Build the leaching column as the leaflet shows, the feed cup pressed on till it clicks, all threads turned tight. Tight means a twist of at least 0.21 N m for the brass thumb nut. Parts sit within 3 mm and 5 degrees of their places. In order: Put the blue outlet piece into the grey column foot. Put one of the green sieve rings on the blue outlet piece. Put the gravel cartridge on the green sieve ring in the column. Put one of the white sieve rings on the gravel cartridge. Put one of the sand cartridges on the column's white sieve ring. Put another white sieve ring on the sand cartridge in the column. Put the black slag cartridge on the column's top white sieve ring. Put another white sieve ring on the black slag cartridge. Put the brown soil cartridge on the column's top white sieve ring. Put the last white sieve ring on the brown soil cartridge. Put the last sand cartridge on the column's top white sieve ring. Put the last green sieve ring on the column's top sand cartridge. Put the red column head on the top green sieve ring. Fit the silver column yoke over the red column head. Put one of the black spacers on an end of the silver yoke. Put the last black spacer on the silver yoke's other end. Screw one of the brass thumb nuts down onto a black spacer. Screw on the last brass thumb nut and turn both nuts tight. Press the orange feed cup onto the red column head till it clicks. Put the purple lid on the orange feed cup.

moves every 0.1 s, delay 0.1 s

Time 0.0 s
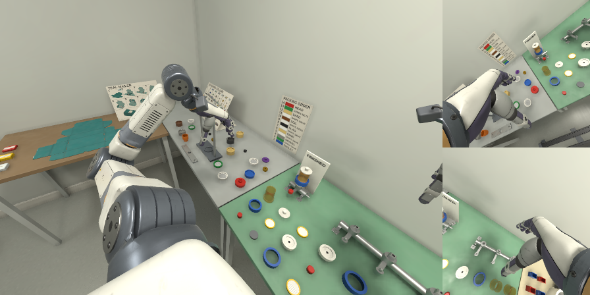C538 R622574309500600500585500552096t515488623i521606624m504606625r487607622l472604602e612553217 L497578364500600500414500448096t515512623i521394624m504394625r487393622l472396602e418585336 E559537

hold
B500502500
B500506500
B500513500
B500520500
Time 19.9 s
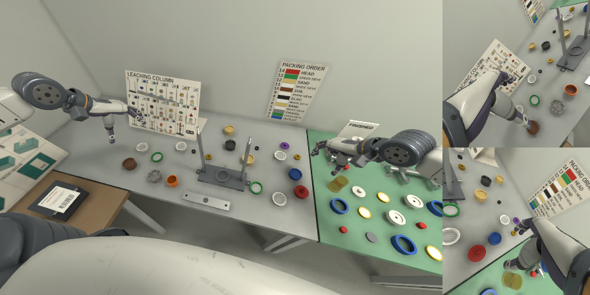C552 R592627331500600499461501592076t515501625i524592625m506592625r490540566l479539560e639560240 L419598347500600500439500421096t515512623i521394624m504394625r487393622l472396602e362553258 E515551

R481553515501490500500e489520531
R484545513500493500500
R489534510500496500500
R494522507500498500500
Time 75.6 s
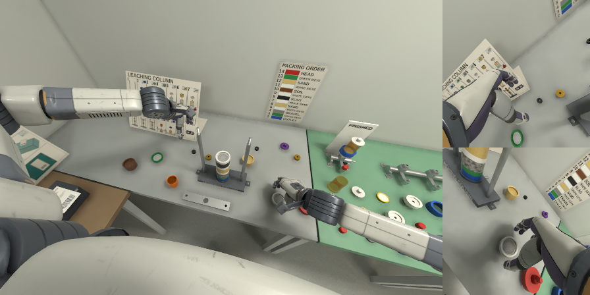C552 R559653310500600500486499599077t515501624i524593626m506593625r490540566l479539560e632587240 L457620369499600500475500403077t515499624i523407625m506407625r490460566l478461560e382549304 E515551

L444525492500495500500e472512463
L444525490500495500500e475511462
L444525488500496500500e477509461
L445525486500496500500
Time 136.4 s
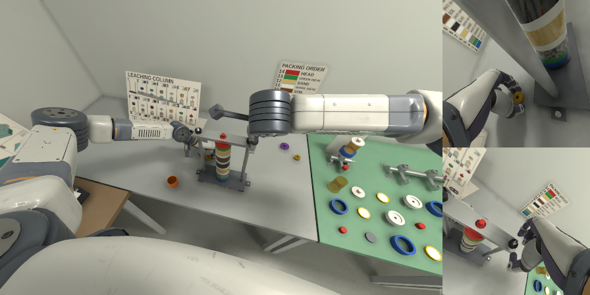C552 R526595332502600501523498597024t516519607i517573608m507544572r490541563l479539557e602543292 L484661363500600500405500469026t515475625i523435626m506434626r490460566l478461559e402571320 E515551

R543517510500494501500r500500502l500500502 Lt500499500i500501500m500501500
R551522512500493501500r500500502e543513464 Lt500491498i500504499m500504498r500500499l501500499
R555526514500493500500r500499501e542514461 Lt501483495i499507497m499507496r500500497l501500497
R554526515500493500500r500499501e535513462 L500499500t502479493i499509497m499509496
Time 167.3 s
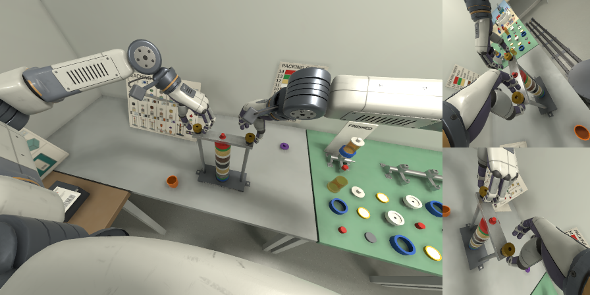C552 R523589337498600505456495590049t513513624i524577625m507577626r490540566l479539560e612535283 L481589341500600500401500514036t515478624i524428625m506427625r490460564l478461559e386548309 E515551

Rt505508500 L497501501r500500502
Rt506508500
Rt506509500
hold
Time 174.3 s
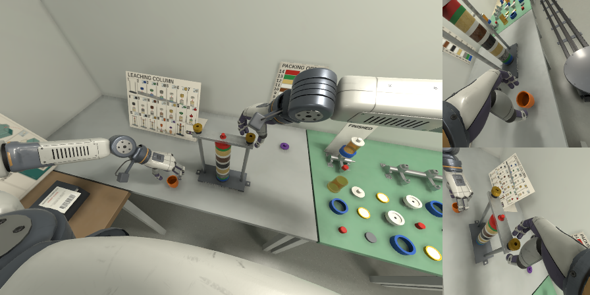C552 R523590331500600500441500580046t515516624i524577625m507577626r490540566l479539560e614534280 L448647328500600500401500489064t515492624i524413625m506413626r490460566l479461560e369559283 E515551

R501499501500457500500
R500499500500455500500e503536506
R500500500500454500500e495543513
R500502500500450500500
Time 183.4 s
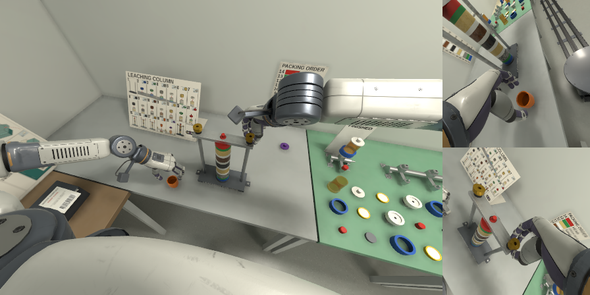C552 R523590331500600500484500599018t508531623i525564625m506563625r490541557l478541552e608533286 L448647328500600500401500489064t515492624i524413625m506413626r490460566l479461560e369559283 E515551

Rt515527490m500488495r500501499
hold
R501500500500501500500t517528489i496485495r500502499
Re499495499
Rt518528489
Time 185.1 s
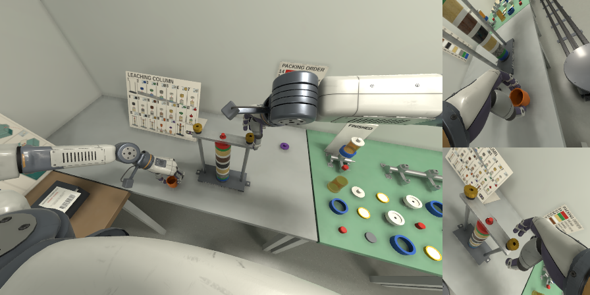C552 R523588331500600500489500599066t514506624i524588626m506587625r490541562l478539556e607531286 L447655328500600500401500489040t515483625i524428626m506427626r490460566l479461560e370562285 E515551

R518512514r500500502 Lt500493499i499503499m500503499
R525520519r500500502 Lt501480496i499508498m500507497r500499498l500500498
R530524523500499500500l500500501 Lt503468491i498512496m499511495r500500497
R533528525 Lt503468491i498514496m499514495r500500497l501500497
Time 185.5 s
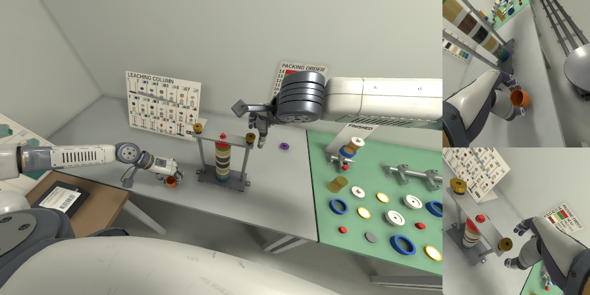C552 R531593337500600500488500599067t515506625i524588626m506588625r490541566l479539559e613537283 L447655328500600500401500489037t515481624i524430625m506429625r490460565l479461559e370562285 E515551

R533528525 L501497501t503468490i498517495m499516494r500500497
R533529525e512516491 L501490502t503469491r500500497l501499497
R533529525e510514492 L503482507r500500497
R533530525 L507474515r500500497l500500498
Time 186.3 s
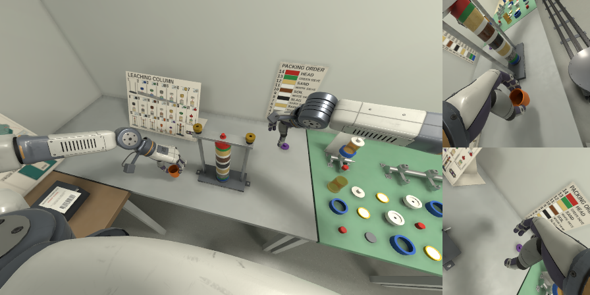C552 R557617358500600499487501599067t515506625i524588626m506588625r490541566l479539560e620550278 L454638340500600501401500486036t515480624i524430625m505429625r490459558l479460553e372560289 E515551

R530531526501499500500 L522457534500496500500
R529532526e496515504 L524456533500496500500r499499499l500499499
R529534525e494514506 L526456530500496500500
R528535525 L529455526500496500500e518490527
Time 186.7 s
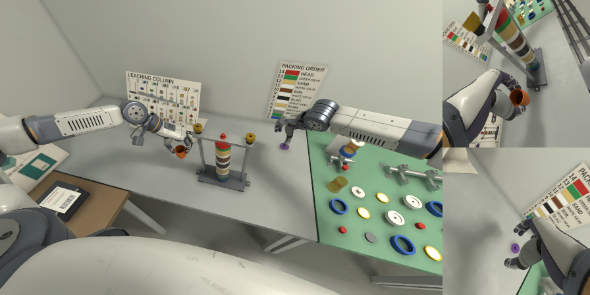C552 R568628367500600500486500599067t515506625i524588626m506588625r490541566l479539560e618557279 L461624351500600500402500482036t515480624i524430625m506429625r490458557l478459552e377560298 E515551

R526537523 L532456519500496500500r500498499
R525535523 L535454514500496500500
R523534521 L537455508500496500500
R520531519 L537454504500496500500
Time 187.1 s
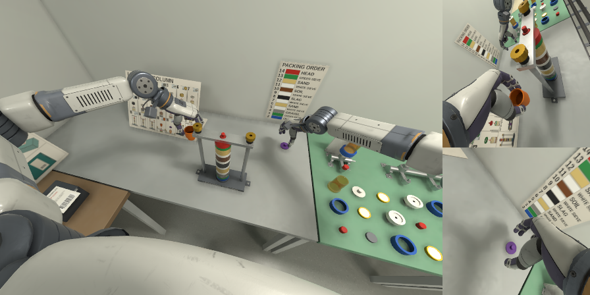C552 R579643377500600500486500599067t515506625i524588626m506588625r490541566l479539560e614564283 L476603359500600500403500476036t515480624i524430625m506429625r490457556l478458551e385554308 E515551

R515524515 L537455498500496500500
R511517510 L536454492500496500500
R507511506 L535457483500497500500
R504506503 L532461472500498500500e515480511
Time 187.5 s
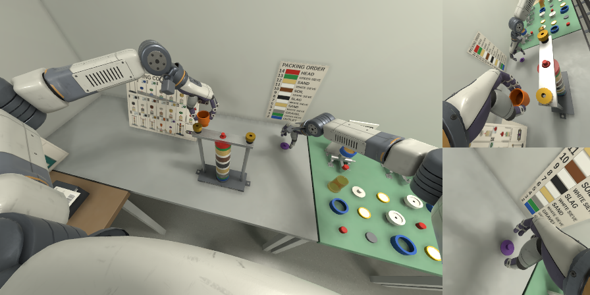C552 R584651381500600500486500599067t515506625i524588626m506588625r490541566l479539560e610570285 L490585356500600500404500471036t515480624i524430625m506429625r490457556l478458551e393548316 E515551

R502503502 L529468464500498500500e513479508
L523475460e508481504
L517483464500499499500
L512489471
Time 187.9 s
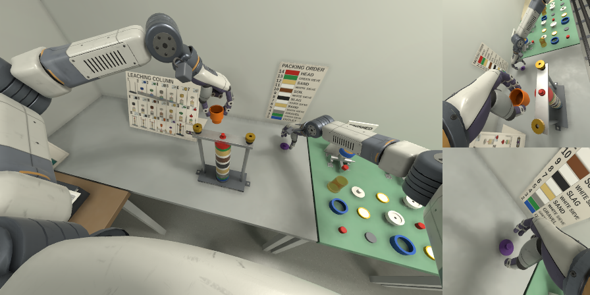C552 R584652382500600500486500599067t515506625i524588626m506588625r490541566l479539560e609571285 L499576344499600500405500469036t515480624i524430625m506429625r490457556l478458551e397541318 E515551

L507494481
L504497489
L502498494
hold
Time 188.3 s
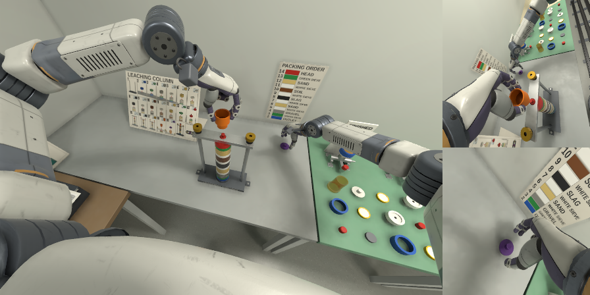C552 R584652382500600500486500599067t515506625i524588626m506588625r490541566l479539560e609571285 L502574337500600500405500469036t515480624i524430625m506429625r490457556l478458551e398540318 E515551

hold
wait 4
R499500500
hold
hold
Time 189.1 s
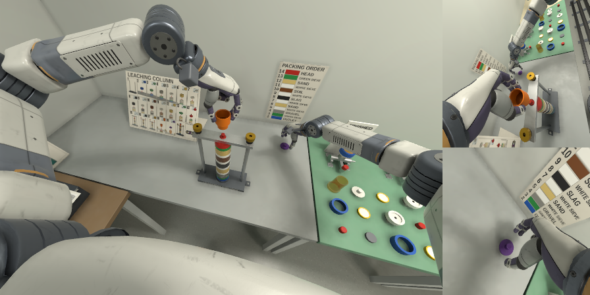C552 R584652382500600500486500599067t515506625i524588626m506588625r490541566l479539560e609571285 L502573336500600500405500469036t515480624i524430625m506429625r490457556l478458551e398540318 E515551

hold
L501507500500500501500t503463487i497520494m500518494
L501515501t505453480i496525492m500523491
L501520500t505452479i496526491m500523490
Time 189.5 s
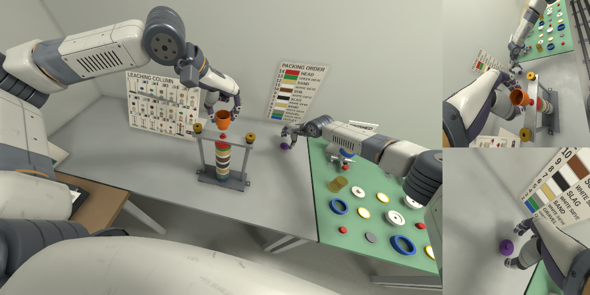C552 R584652382500600500486500599067t515506625i524588626m506588625r490541566l479539560e609571285 L502577336499600500405500469035t515480624i523430625m506429625r490457556l478458551e398541319 E515551

L501520500t506450477i497528490m499525489
L501515500
L500511500
L500509500m501525489
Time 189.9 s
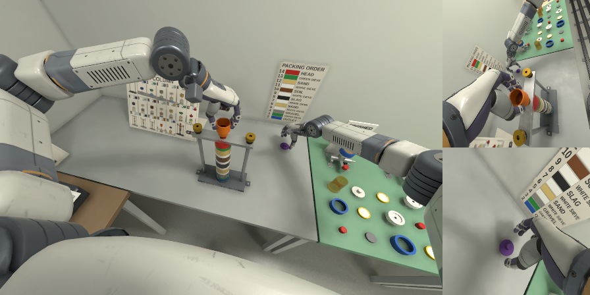C552 R584652382500600500486500599067t515506625i524588626m506588625r490541566l479539560e609571285 L502582336499600500405500469034t513480624i526432625m504430625r490457556l478458551e398544319 E515551

L500511500
L500512500
L500513500
L499515500t511450477
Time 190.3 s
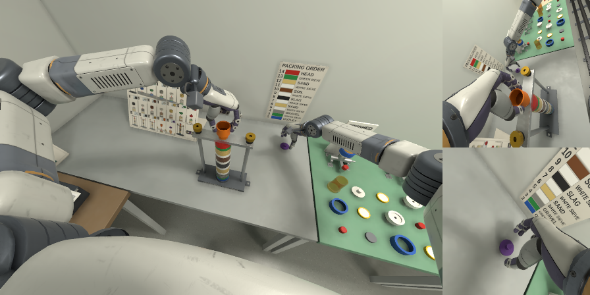C552 R584652382500600500486500599067t515506625i524588626m506588625r490541566l479539560e609571286 L502585337500600501405501469034t511480624i527433625m508430625r490457556l478458551e398545320 E515551

L499518500
L499517501t509450477i493524491
hold
L499516501
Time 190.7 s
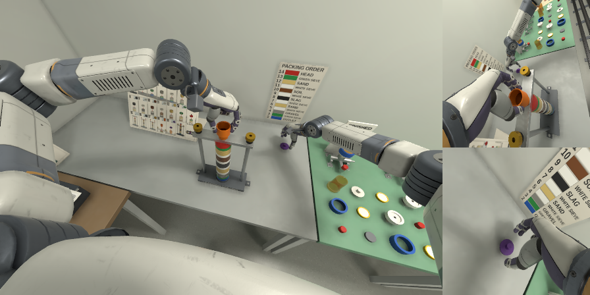C551 R584652383500600501486499599067t515506625i524588626m506588625r490541566l479539560e609571286 L503586337501600501405501469035t510481624i524432625m508430625r490457556l478458551e398546320 E515551

hold
hold
L498508502
L499501502e500496500
L499497502e501495500
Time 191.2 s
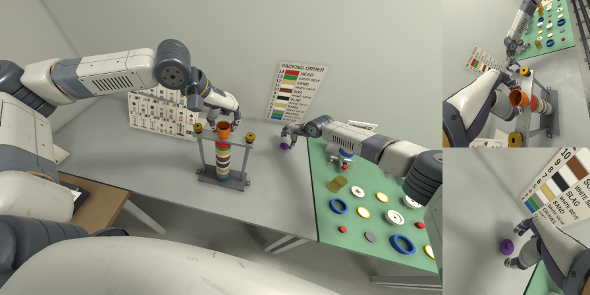C552 R584652382500600500486500599067t515506625i524588626m506588625r490541566l479539560e609571286 L502585337500600501405500469035t510481624i523432625m508430625r490457556l478458551e398545319 E515551

L499496501e501496500
L499496500e501498500
R500499500 Le501498500
hold
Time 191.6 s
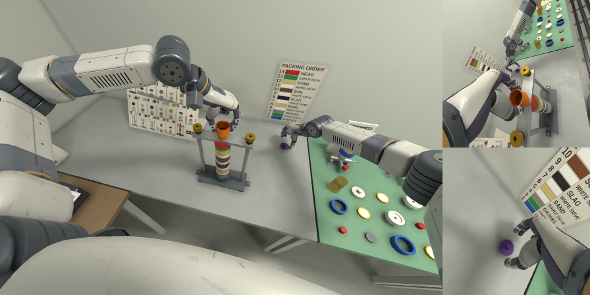C552 R584652382500600500486500599067t515506625i524588626m506588625r490541566l479539560e609571285 L502585336499600500405499469035t510481624i523432625m508430625r490457556l478458551e398545319 E515551

hold
hold
R500513500t500503500i500496500m500495501 L500500500t504472493i499513496m498514495
R500525500 L500502500t499500500i500501500m500501500
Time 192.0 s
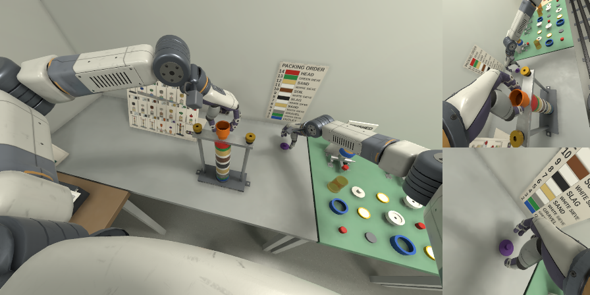C552 R584652382500600500486500599065t515506625i524587626m506587625r490541566l479539560e609572285 L502585336500600500405500469035t510481624i524432625m507430625r490457556l478458551e398545319 E515551

R499528499m500495500 Lt500502500i500498500m501498500
R499518500t500503500i500496500m500495500e493508503 Lt500504499i499495500m501496500
R500509500i500496500m500494500 L500500500t502508499i499489500m500490500r500501502l500501501
Rt500503500i500496500m500495500 L500498500t504513499i499483499m499483499r500504504l500501504
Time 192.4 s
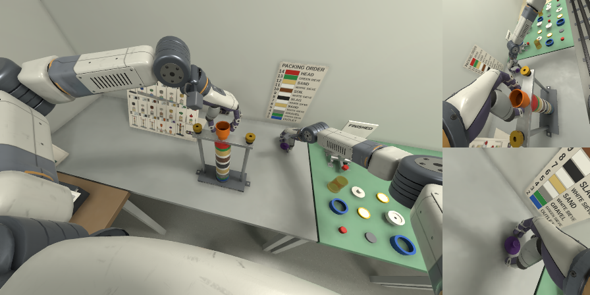C552 R584661382500600500486500599056t515510625i524582626m506579626r490541566l479539560e606576286 L502585336500600500405500469046t510486624i524426626m508424626r490457556l478459551e398545319 E515551

R500501500t500503500i500495500m500494500 L499491500t504507501i500489500m499490500r500501505l500501503
R500501500t500503500i500495500m500494500 L496484501500499500500t503502501m499497500r500501503l501501505
Rt500504500i500495500m500494500 L487477503500497500500t501497501r500499504
Rt500504500i500494500m500494500 L477475504499496500500t501497500i500501500l501501504
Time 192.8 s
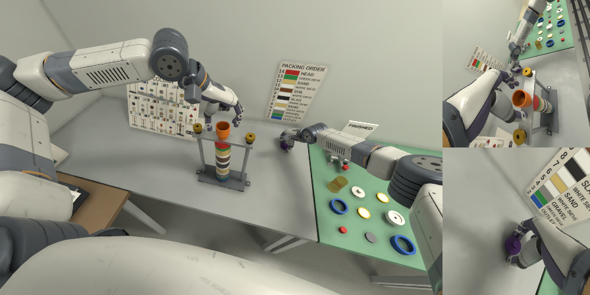C552 R584661382500600500486500599046t515513625i524576626m506572626r490541566l479539560e605576287 L500580337500600500405500467063t514493624i524415625m507415626r490459561l478460557e396543318 E515551

Rt500504500i500494500m500494500 L465478506500495500500r500499503
Rt500500499i500494500m500499500 L456485508500495500500r500500502e469499472
Ri500494499m500500499 L452496509500494500500l500500501
R500499500t500505499i500498499m500496498 L450503508500494500500r500501501
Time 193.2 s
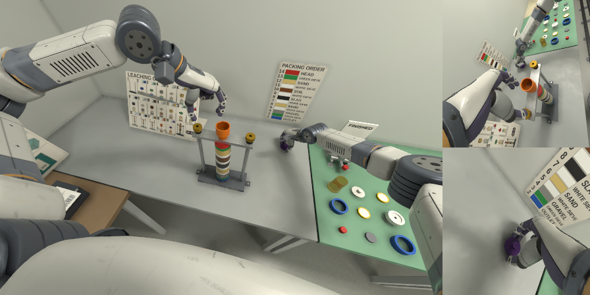C552 R584661382500600500486500599042t515513624i524569626m506570625r490541566l479539560e606576287 L483573340500600500408500460060t515491624i524416625m506415626r490459565l479461559e386543308 E515551

R499493500t501514499i499496499m500493498r500500498l500501498 L451511507500493500500r500501501
R496486499t502519498i499494499m500492498r500500497l501500497 L453516507500493501500
R489476496l501500497 L455520506500494501500r500501501
R481468492i499491498m500491497r500500497l501501497 L457522505500496500500r500500501
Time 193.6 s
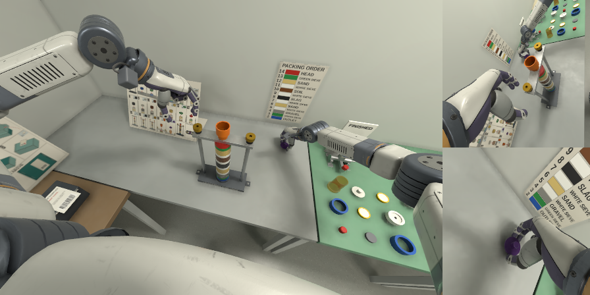C552 R581655381500600500486500599039t515516624i524570626m507569625r490541563l479539557e607573286 L464580342500600500412500452060t515491624i523416625m506415626r490460566l478461560e374548294 E515551

R474460489t501517497m499490497r500500497l501500497 L463520504500497500500
R468456487t501519497i499490498r500500497l500500498e511469497 L470517503
R465453487r500500497l500500498 L480511502
R464453486m500490497l500500498 L487508502
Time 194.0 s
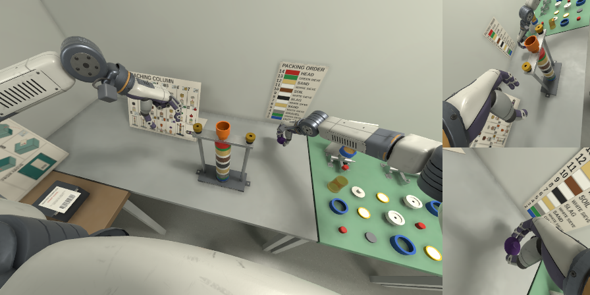C552 R569637377500600501486499599039t515515624i524570626m506568625r490540560l479540554e612562285 L454585344500600500413500450060t515491624i523416625m506415626r490460566l478461560e369551284 E515551

R464453485499500500500r500501497l500501498 L492504502
R464453484e500473502 L495503501
R463454484e497473503
R463455483r499501498l500501499e495474504
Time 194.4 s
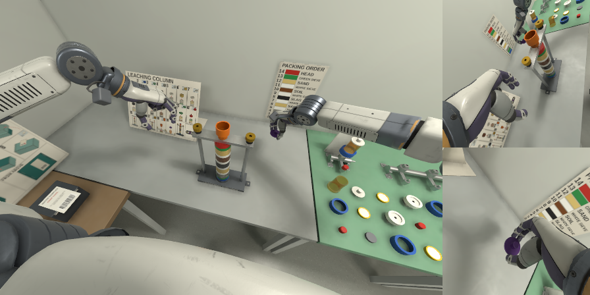C552 R557622371500600500486500599039t515515625i524570626m506568626r491541557l479540552e612552285 L452587344500600500413500450060t515491624i523416625m506415626r490460566l478461560e368551282 E515551

R463455482e494476504
R464456482e492474504
R463457480
R462458478
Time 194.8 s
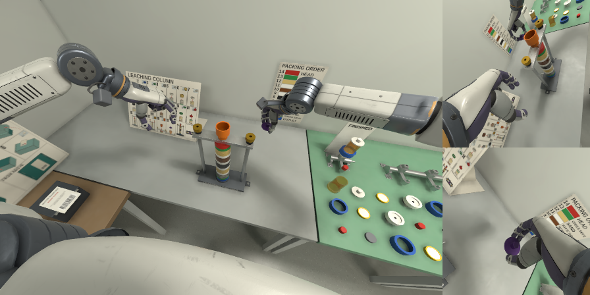C552 R541602363500600500486500599039t515515625i524570626m506568626r490542556l478541551e610542287 L452586344500600500413500450060t515491624i523416625m506415626r490460566l478461560e368551282 E515551

R462458477
R462460476
R462461475e482473506
R460462474
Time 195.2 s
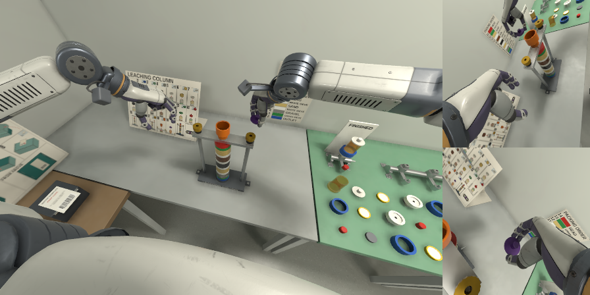C552 R528588354500600500486500599039t515515625i524570626m506568626r490542556l478541551e604533289 L452586344500600500413500450060t515491624i523416625m506415626r490460566l478461560e368551282 E515551

R459465473
R457470472
R458478472
R461485473e472482508
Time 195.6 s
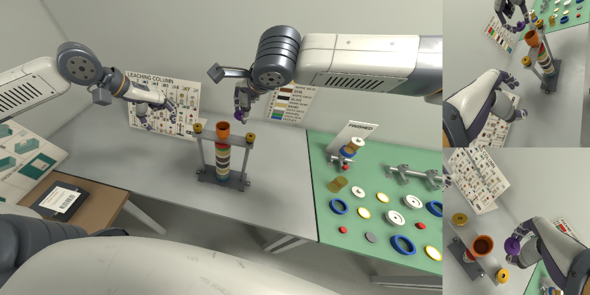C552 R510576342500600500486500599039t515515625i524570626m506568626r490542556l478541551e595524292 L452587344500600500413500450060t515491624i523416625m506415626r490460566l478461560e368551282 E515551

R469493478e477486506
R478497485
R488500491t500519497r500501500l500501500
R494500495500499500500
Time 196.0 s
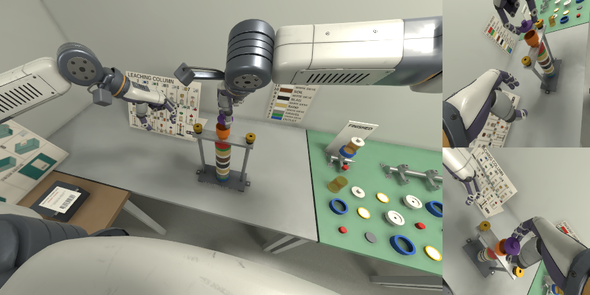C552 R502575337500600500486500599039t515515625i524569626m506568626r490542556l478542551e588520294 L452587344500600500413500451060t515491624i523416625m506415626r490460566l478461560e368551282 E515551

R498500498
L500500500
hold
hold
R501504502
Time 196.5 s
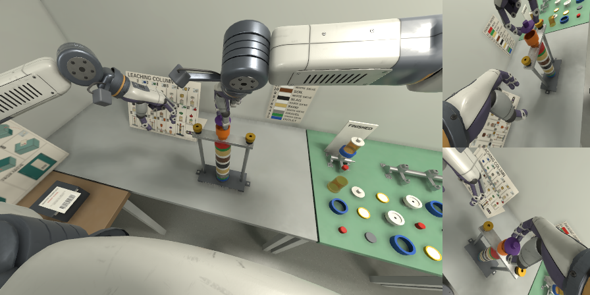C552 R501575336500600500485500599039t515515624i524569626m506568626r490543556l478542551e587520294 L452587344500600500413500451060t515491624i523416625m506415626r490460566l478461560e368551282 E515551

R501507503501500499500
R501510504502500499500
R500510502
R500510501
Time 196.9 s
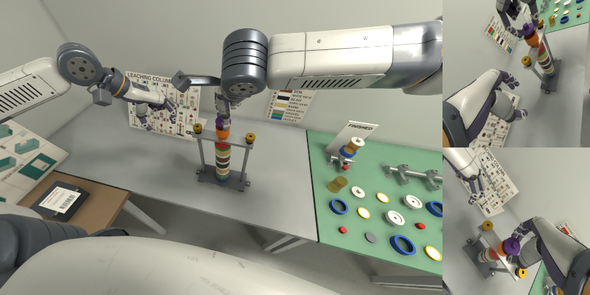C552 R502578338501600502485498599039t515515624i524569626m506568626r490543556l478542551e587522294 L452587344500600500413500450060t515491624i523416625m506415626r490460566l478461560e368551282 E515551

R500508500
R500507500
R500506500
hold
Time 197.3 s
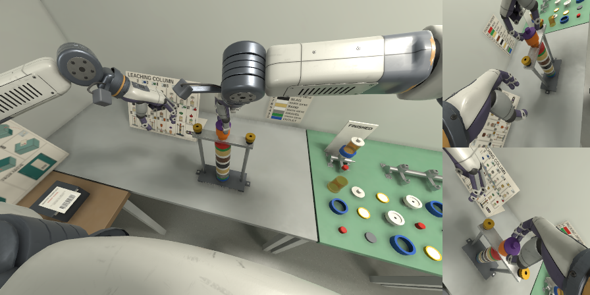C552 R502581338501600502485498599039t515515624i524569626m506568626r490543556l478542551e587523295 L452587344500600500413500450060t515491624i523416625m506415626r490460566l478461560e368551282 E515551

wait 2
R500500500t501510499i499496499m500495498
R500499500t500499500i500499500m500499500
Rt500498500i500502500m500502500
Rt500496500i500504500m500504500
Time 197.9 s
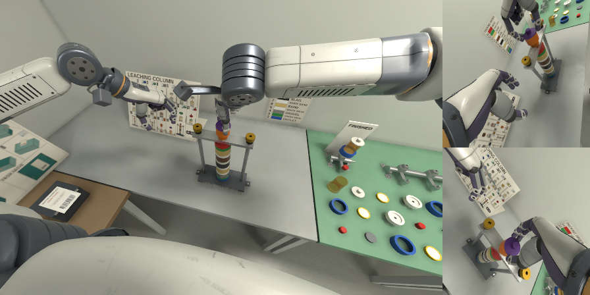C552 R502581338501600502485498599042t515513625i524570626m506569626r490543556l478542551e587523295 L452587344500600500413500450060t515491624i523416625m506415626r490460566l478461560e368551282 E515551

R500499500t500492500i500514500m500515500r500499502l500499501
R501498500t500490500i500515500m500517500r500498504l501498505
R503493500t500497500i500511500m500512500r500499503l500499503
R507489500500501500500t500502499i500504499m500504499r500499506l501498505
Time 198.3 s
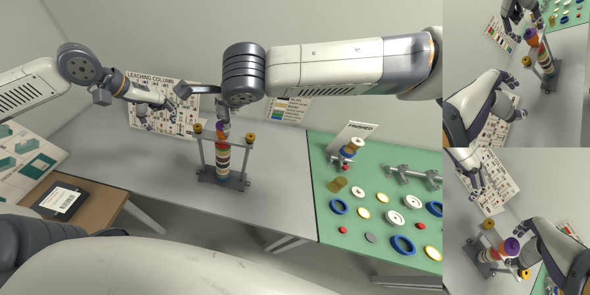C552 R503580338501600502485498599066t515505625i524586626m506586626r490541560l478541555e587523295 L452587344500600500413500450060t515491624i523416625m506415626r490460566l478461560e368551282 E515551

R519485499t500503500r500499505l501499504
R532485498500502500500t500502500r500499505e528494483
R546487497r500500502e539496476
R554490497499502500500r500500502l500500501e544500472
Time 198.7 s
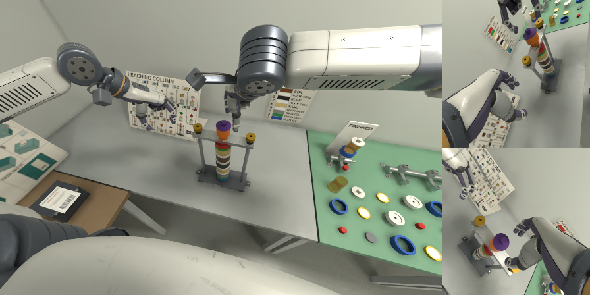C552 R516574337501600502487498599063t515508624i524586625m506586625r490540565l479539558e597521289 L452587344500600500413500451060t515491624i523416625m506415626r490460566l478461560e368551282 E515551

R557496497499502500500r500500501l500500501e546506470
R557503498499503500500e544511469
R554515498499504501500e540516470
R551523499499505501500
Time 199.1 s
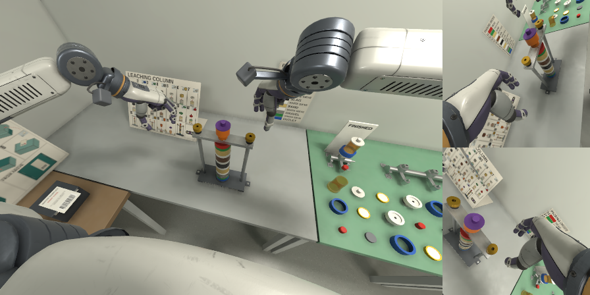C552 R537577336500600501492499600063t515508624i524586625m506586625r490540566l479539559e614525277 L452587344500600500413500450060t515491624i523416625m506415626r490460566l478461560e368551282 E515551

R546526499499505500500
R539525500499503500500
R528519500
R519514500
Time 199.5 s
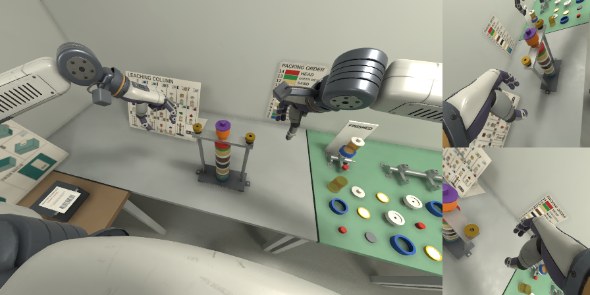C552 R550585336500600500495500600063t515508624i524586625m506586625r490540566l479539559e624532269 L452587344500600500413500450060t515491624i523416625m506415626r490460566l478461560e368551282 E515551

R510507500
R505504501
R502502501
hold
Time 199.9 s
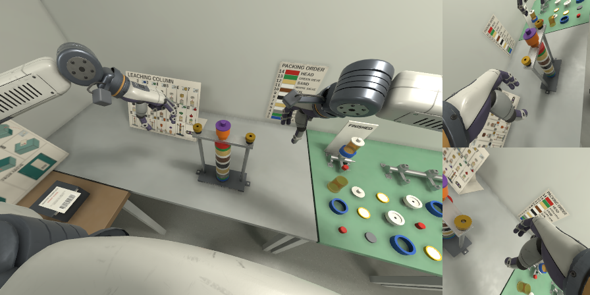C552 R553587336500600500495500600063t515508624i524586625m506586625r490540566l479539559e625534267 L452587344500600500413500450060t515491624i523416625m506415626r490460566l478461560e368551282 E515551

hold
hold
hold
hold
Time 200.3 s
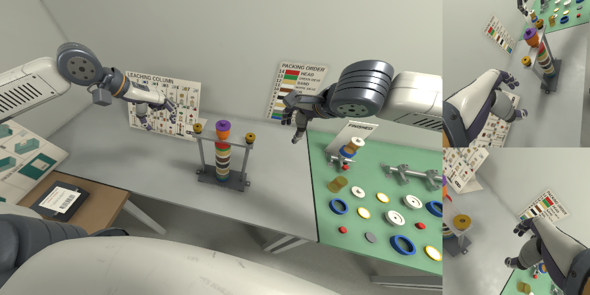C552 R553587336500600500495500600063t515508624i524586625m506586625r490540566l479539559e625534267 L452587344500600500413500450060t515491624i523416625m506415626r490460566l478461560e368551282 E515551

hold
hold
hold
hold
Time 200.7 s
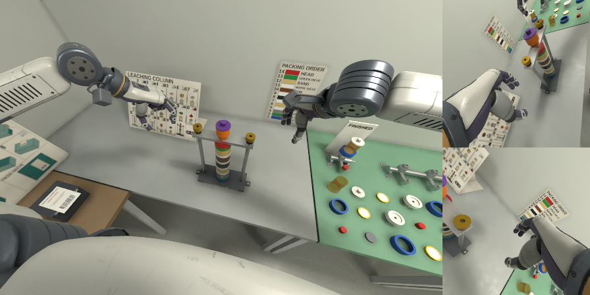C552 R553587336500600500495500600063t515508624i524586625m506586625r490540566l479539559e625534267 L452587344500600500413500450060t515491624i523416625m506415626r490460566l478461560e368551282 E515551

done
